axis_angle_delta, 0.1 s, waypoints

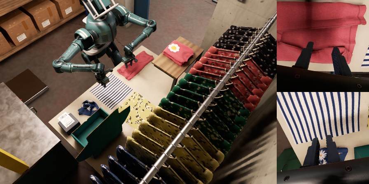R 391 -353 152, 1 0 -100, 100 -1 1, 16. L 358 -19 70, 0 0 -100, -20 -98 0, 40. Base. Camera 1178 -892 1501, -33 42 -84, 76 65 3

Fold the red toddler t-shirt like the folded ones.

right position: 0.0 0.0 0.0; rotation: 0.96 -0.28 -0.03 0.4
left position: 0.9 -4.3 -2.5; rotation: 0.02 0.00 1.00 9.7
base: 0.0 0.0 0.0
